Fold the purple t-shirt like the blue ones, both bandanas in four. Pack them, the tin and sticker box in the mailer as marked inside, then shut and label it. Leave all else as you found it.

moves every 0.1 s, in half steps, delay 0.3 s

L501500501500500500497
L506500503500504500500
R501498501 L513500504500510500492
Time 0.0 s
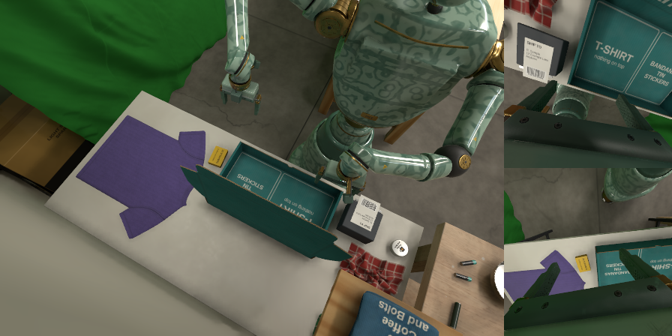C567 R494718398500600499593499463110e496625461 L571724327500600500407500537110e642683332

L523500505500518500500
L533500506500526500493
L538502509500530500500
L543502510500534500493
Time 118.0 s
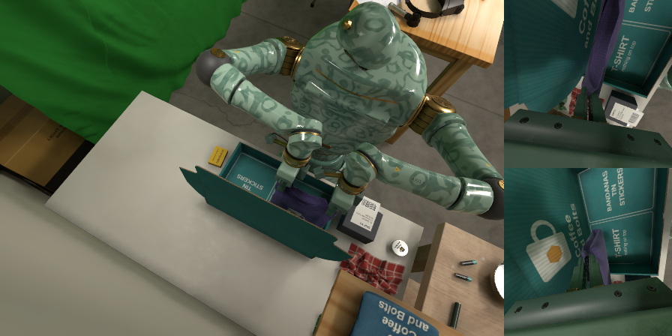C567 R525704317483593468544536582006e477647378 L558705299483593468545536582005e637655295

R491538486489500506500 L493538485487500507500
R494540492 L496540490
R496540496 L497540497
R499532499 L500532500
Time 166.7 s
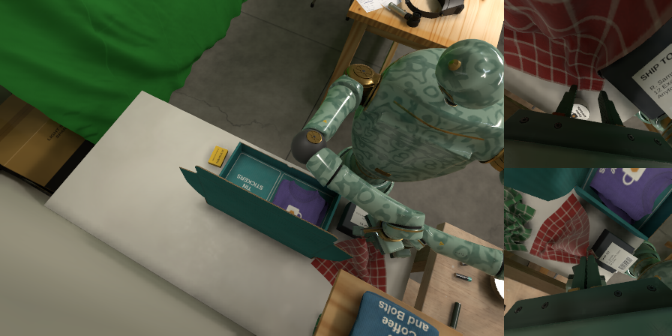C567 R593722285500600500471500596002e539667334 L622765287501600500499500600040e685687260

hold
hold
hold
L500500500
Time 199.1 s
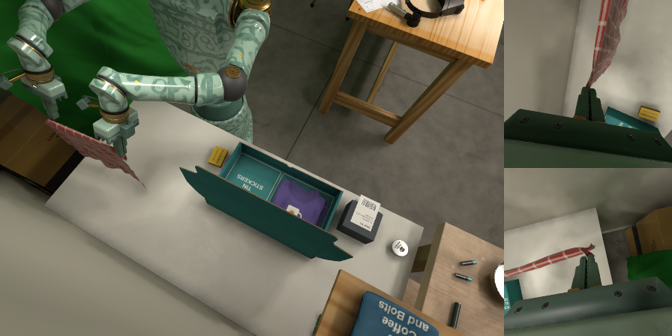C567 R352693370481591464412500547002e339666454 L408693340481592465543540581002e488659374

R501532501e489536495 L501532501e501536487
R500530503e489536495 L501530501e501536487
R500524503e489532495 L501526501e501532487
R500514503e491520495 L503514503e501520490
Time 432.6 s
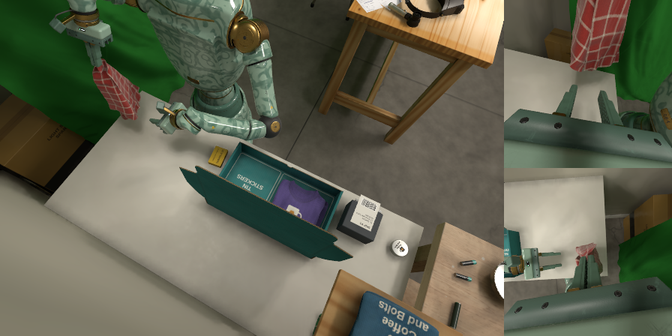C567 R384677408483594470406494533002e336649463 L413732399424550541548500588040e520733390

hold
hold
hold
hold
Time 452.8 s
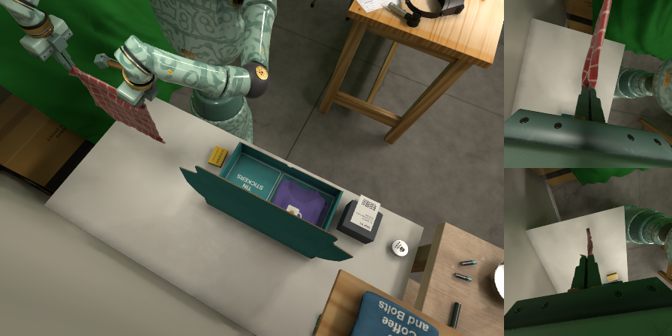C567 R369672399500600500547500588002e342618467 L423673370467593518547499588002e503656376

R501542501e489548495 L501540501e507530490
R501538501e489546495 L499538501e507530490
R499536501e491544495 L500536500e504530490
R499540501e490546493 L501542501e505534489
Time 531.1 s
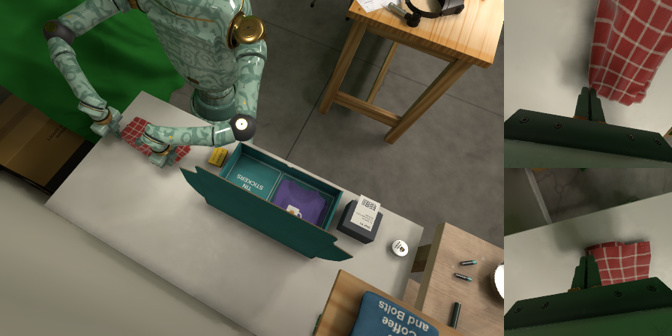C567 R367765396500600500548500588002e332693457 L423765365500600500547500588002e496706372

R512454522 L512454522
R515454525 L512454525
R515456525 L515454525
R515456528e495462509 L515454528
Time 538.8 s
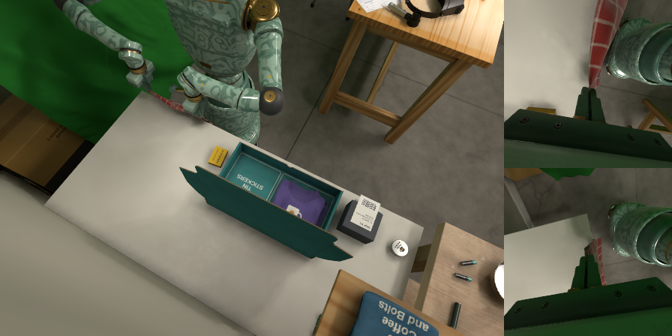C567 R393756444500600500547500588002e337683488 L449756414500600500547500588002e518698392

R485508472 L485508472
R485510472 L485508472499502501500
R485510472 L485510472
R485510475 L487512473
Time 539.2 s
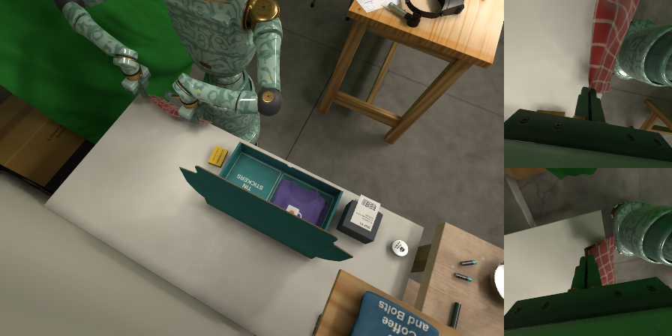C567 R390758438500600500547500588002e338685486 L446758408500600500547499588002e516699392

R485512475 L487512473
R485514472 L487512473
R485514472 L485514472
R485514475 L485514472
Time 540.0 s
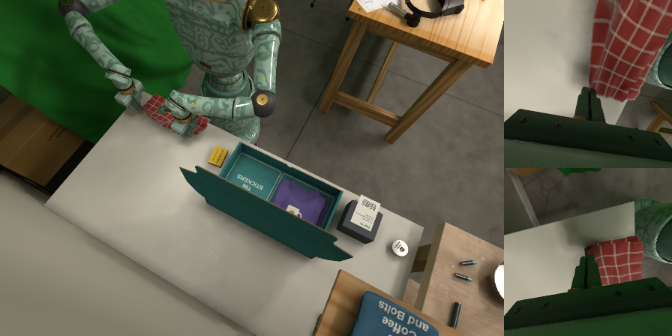C567 R383763426500600500547500588002e341689482 L439763396500600500548500588002e512703393

R485512472 L487514473
R484510474 L487512473
R485510475 L485510472
R485508475 L485508472
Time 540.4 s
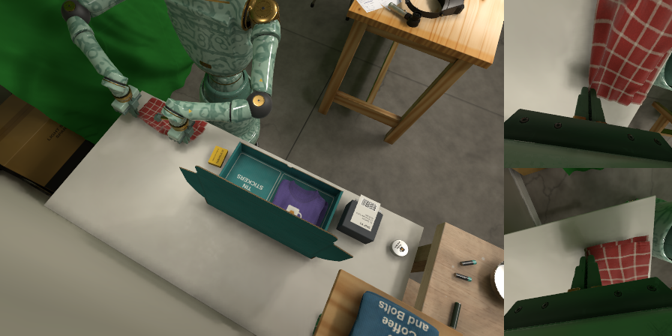C567 R380766420500600500547500588002e343691480 L436766390500600500548500588002e509706394

R487506473 L485508475
R487504473 L487508476
R488502480 L490506482
R494502489 L493502487
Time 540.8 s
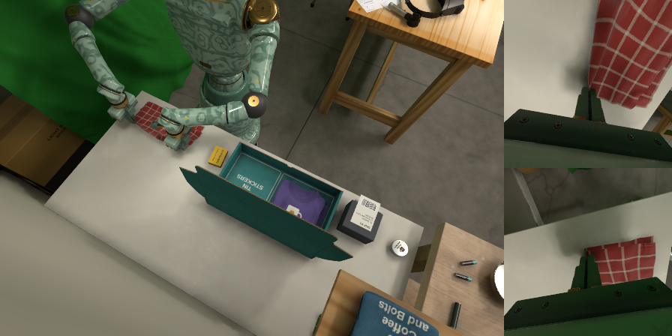C567 R376769413500600499547500588002e346694476 L432769383500600500548500588002e504707395

R498500496
hold
hold
R500500500501500501510 L501498499500500500510
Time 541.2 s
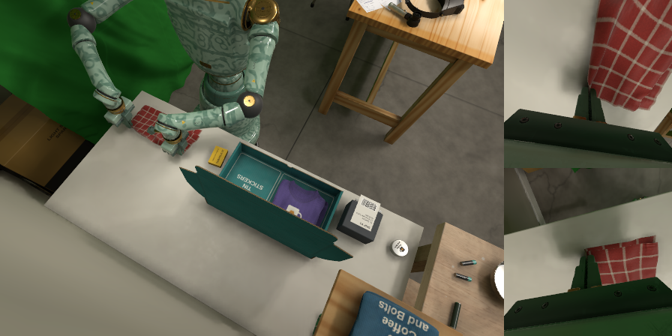C567 R374770410500600499547500588002e347695475 L430770379500600500548500588002e501708395

R499498499501500501513 L500498497500500500513
hold
R499498499499500499507 L499498499500500500507
hold
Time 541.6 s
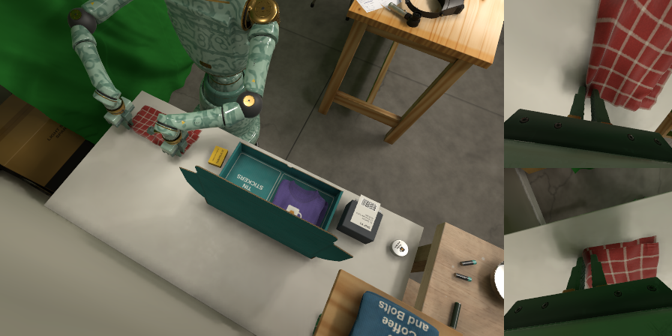C567 R374770409500600500548500588015e348695474 L430770379500600500548500588015e501708395

R500496500500500500500 L500496500
R500486500 L500486500
R499474499500500500504 L501474499500500500504
R497460500 L501460499
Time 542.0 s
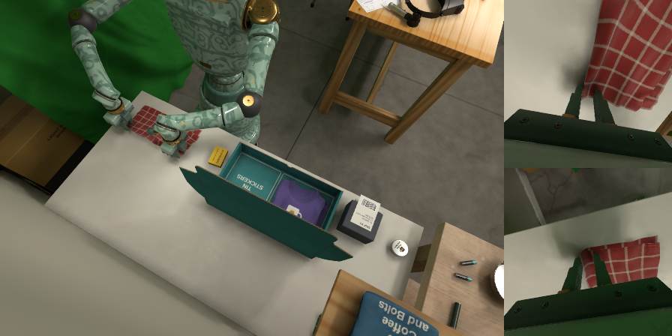C567 R374769409500600499548500588022e348695474 L430770378500600500548500588022e501708395

R499450501500498500503 L503450500500496500504
R501454499500486500500 L503454508500486500500
R504462496500474500503 L505462518500474500504
R506470494501468501500 L508466532501468499500
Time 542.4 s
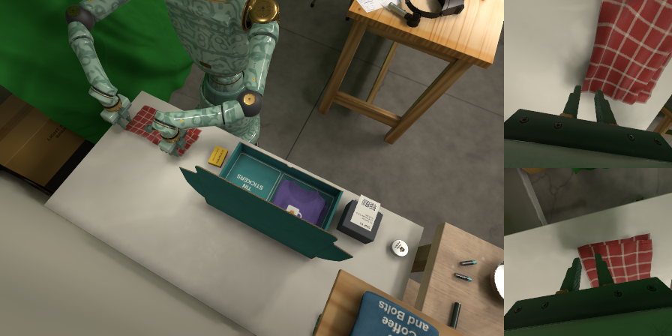C567 R374763409500600499547500588029e347692474 L430764378500600500548500588030e501705394

R510472493501466501503 L510468545501466499504
R512472490500466500500 L511472555500466500500
R515476490501468499500 L510476562500468500504
R515482490501468499500 L509480563501468499500
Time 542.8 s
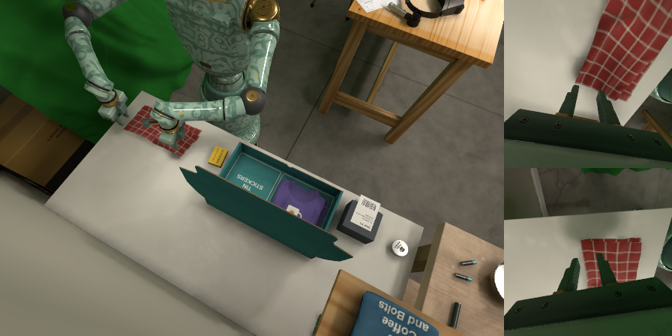C567 R375754407500600500526500597035e347687474 L432754385500600500526500597038e504697392

R517486488500468500505 L507482559501466499503
R518490490500468500500 L504488554503466500500
R520494491500468500500 L498494545501468501500
R518498490500466500500 L494496538500468500500
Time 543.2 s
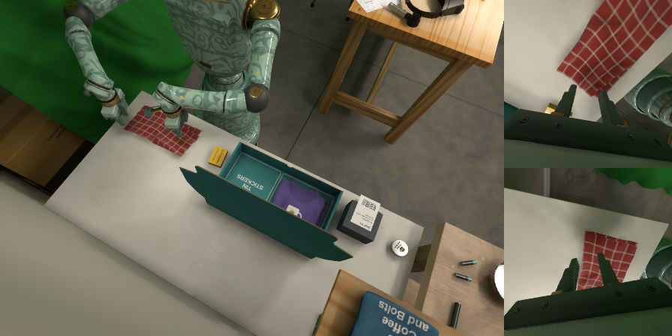C567 R378750405500600500504500600040e349687472 L434750396500600499504501600045e506693391

R518498490500466500500 L491498533500466500500
R520498491501468499500 L489500531500466500500
R522500491501468499500 L488498530501468501503
R524500490501466499500 L487500529500468503500
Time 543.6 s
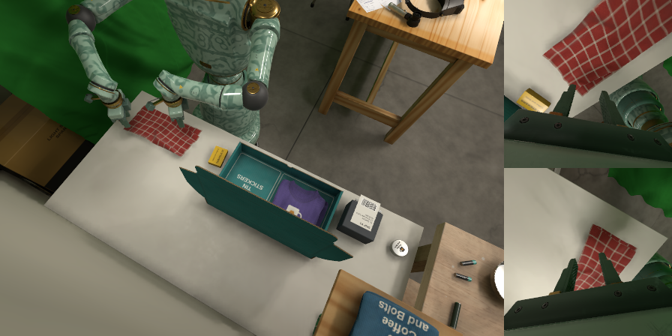C567 R382749403500600501478499598040e352688469 L433749406500600500478500598045e505690391

R524500490500466497503 L484500532499468501500
R527500489499468499500 L482500530500466500500
R527502489500468500500 L481500529500466500500
R528502488501468499500 L479500527499466501500
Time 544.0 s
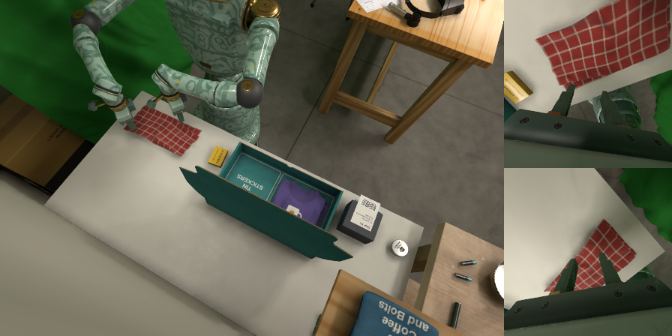C567 R387749400501600502451499587043e356690465 L430749413499600499452501587048e499687391

R529502487501468499500 L479502527499468501500
R531504488500466500500 L477504527500468503500
R532504489499466499500 L475504526500468503500
R531504488500470497500 L474504522500468500500e468500511
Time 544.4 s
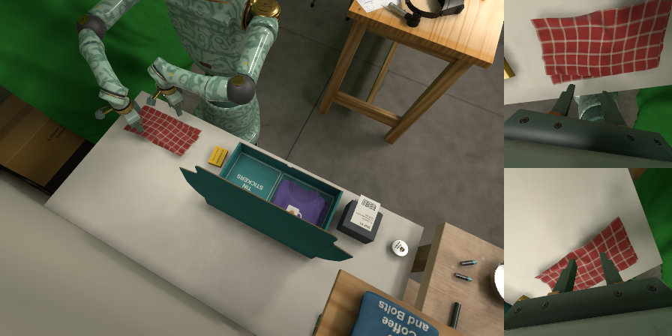C567 R392750398501600503433499575043e360691462 L426750418499600498433501574048e494684392

R529504489501472499500 L474504519500470500500
R524504492500478500500 L481504515499478501500
R517502494500484500500 L486502509499486501500
R508502497500492500500 L492500506500492500500
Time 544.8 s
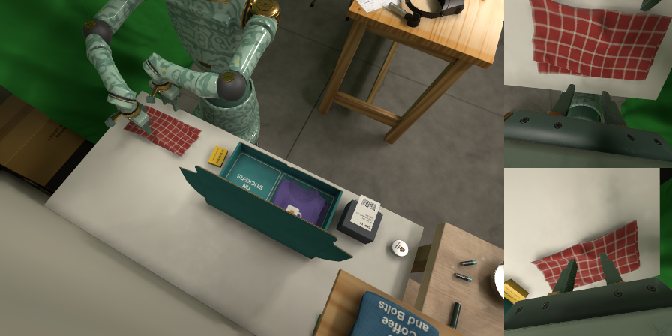C567 R399751395502600503417500556043e365693459 L420751423499600498417500555048e487683395

R503500500
hold
hold
hold
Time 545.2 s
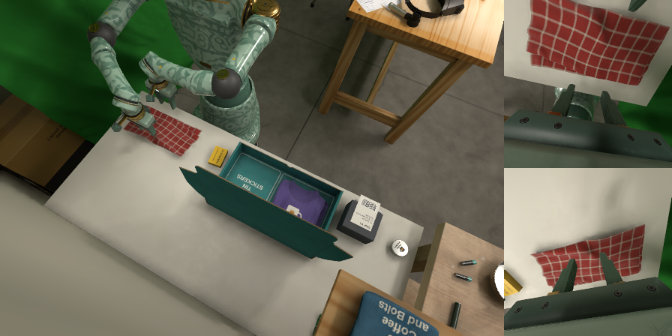C567 R402752394501600504412499547043e369695457 L417751425499600497412501547048e483683396

R500506500500500500503 L501506499499500501504
R501512499500500500507 L500514497499500501507
R504522498 L500522494499502501500
R504528498501500499505 L500528492499502501504
R501532499 L500534492
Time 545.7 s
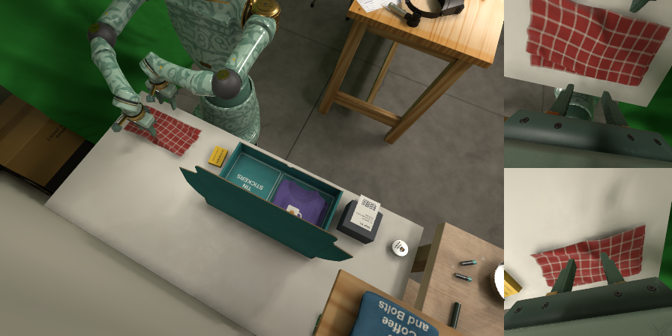C567 R402753394501600504412499547050e369695457 L417753425498600497412500547055e483683396

R501534499e506514500 L498536493499500501500
R503536500e506514503 L498538496
R501534501499500499500 L498536496
R501532501 L499534499
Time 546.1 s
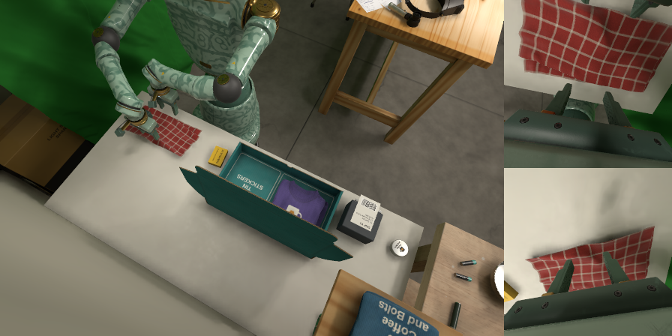C567 R403761393502600505412500547055e371699456 L417761423498600496412500547059e483690396

R500530503 L500532500
R501522501 L500526500
R501514501 L500518500
R499506501
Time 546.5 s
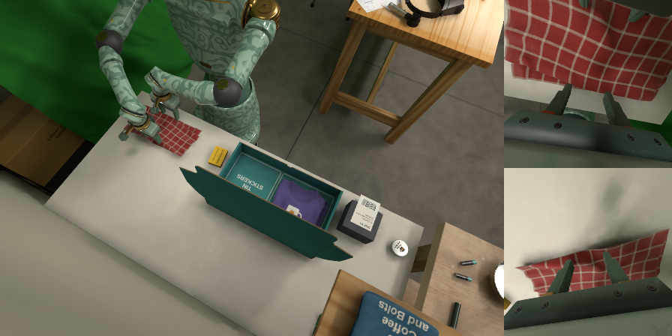C567 R403768393503600504412500547055e373703457 L417768422498600496412500547059e483695397

hold
hold
hold
R501500501 L500500500
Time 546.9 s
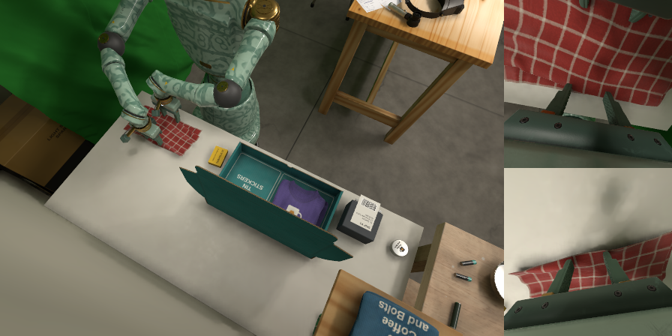C567 R403770393503600504412500547055e373704457 L417771422497600496412500547059e483697398

R501504501 L500504500
R501506501 L500506503
R501506501 L500506503
R501506501 L500506500
R501506501 L500506500
R501510501
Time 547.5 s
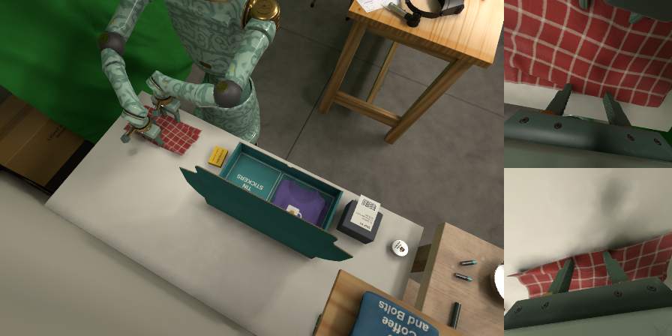C567 R403771393503600504412500547055e373705457 L416772422497600496412500547059e483697398

hold
R499510501503500500500
hold
hold
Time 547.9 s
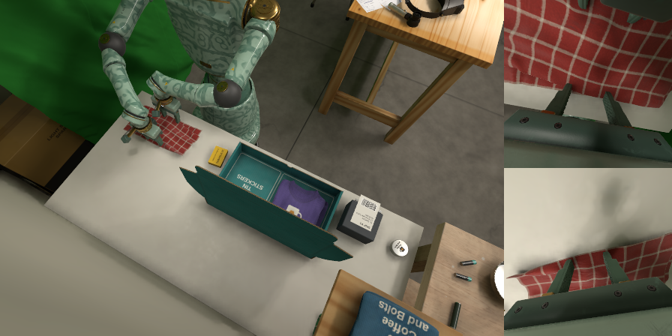C567 R403772393503600503412501547055e374705457 L416772422497600495412500547059e483698398

R500508503501500501494 L500506500500500500493
hold
hold
R499508501 L503506500
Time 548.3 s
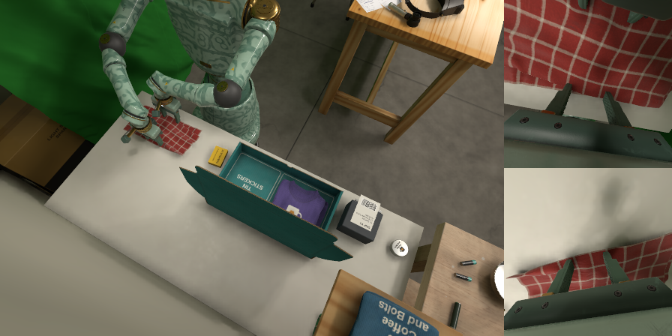C567 R403772393503600504412501547055e374705457 L416772422497600495412500547059e483698398

R499506501501500501493 L503506500500500500492
hold
R499508501501500501492 L500506500500500500493
hold
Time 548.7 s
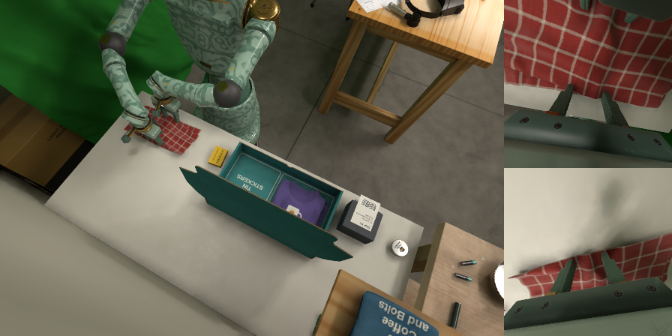C567 R403772393503600504412501547049e374705457 L416772422497600495412500548052e483698398

R499508501503500500494 L501506501501500501492
hold
R499506501500500500492 L503506500501500499492
hold
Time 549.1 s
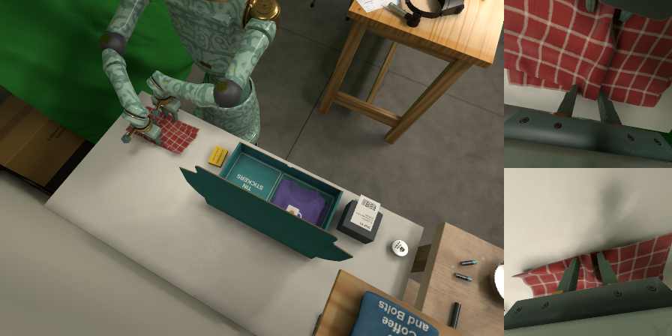C567 R403771393502600504412500547034e374705457 L416772422497600495412500548038e483698398

R499508501501500501493 L500506500500500500492
hold
R499508501500500500495 L501506501500500500495
hold
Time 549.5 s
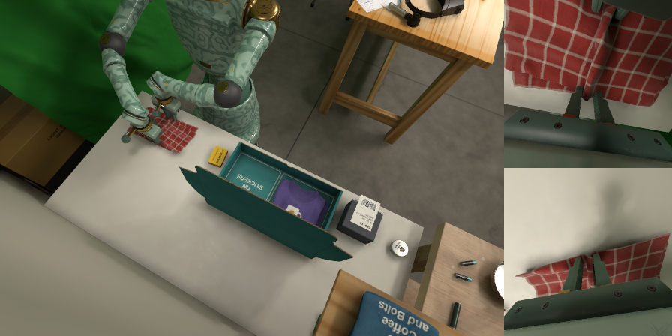C567 R403772393503600504412501547014e374705457 L416772422497600495412500548014e483698398

R497508503503500500497 L501508501501500499497
hold
L501506501
R499506501
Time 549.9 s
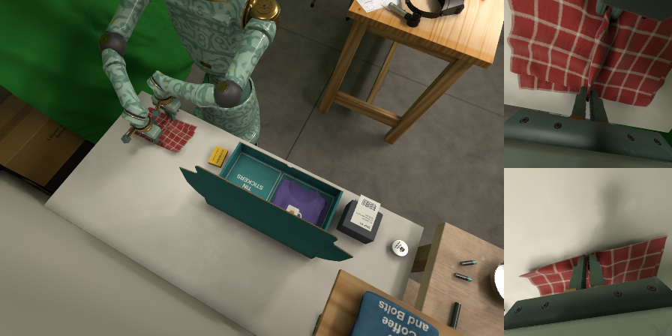C567 R403772393503600504412501547004e374705457 L416772422497600495412499548004e483698398

hold
R499508501
L503506500500500500500
hold
L501508501
hold
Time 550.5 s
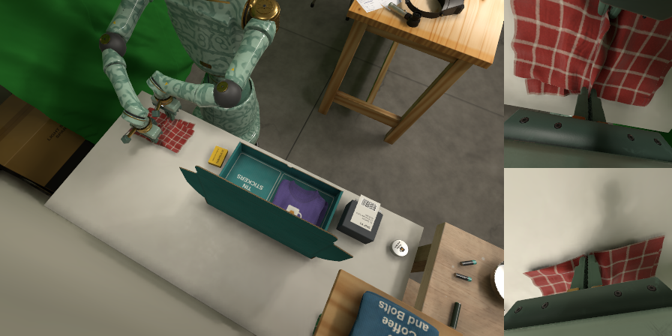C567 R403771393503600505412500547004e374705457 L416772422497600495412500548004e483698398

hold
L501506501
hold
hold
hold
hold
L501508501
hold
hold
L501506501
hold
hold
hold
L501508501
R499506501
hold
R499508501 L501506501
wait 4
L501508501
hold
hold
L501506501
hold
hold
hold
L501508501
hold
hold
L501506501
hold
hold
hold
L501508501
hold
hold
L501506501
hold
hold
hold
L501508501
hold
hold
hold
R499504501 L501502501
R499498501 L501496501
R499488501500502500500 L501488501
R501478501 L501478501501500499500
R501474501 L501474501
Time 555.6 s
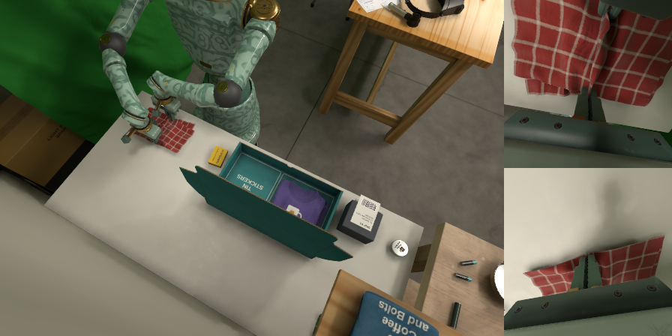C567 R403771393503600505412500547003e374705457 L416772422497600495412500548004e483697398

R499474501 L501474501
R499476501 L501476501
R500478500 L500476500
R501482501 L500480500501498499500
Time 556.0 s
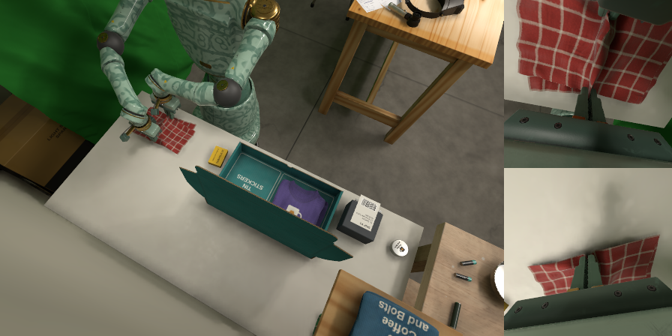C567 R403768393503600505412500548003e373704457 L416768422497600495412500548003e483695397

R501486501 L501488501
L500494503
R500498500
hold
